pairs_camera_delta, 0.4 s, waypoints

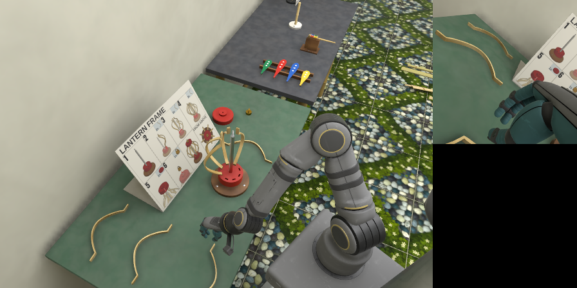R -19 298 1032, -6 69 72, -82 -44 36, 15, tips 13 26 104, 20 53 105, 6 53 106. Base. Camera 1066, 0 -64 -77

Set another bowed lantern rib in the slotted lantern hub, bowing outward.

position x=+6 y=+28 z=+26 rotation rx=+0.1 ry=-3.0 rz=-4.2 grip=-1 thumb thumb_x=+0 thumb_y=+0 thumb_z=+0 index index_x=+0 index_y=+0 index_z=+0 middle middle_x=+0 middle_y=+0 middle_z=+0 | base forward=+0 left=+0 turn_left=+0.0
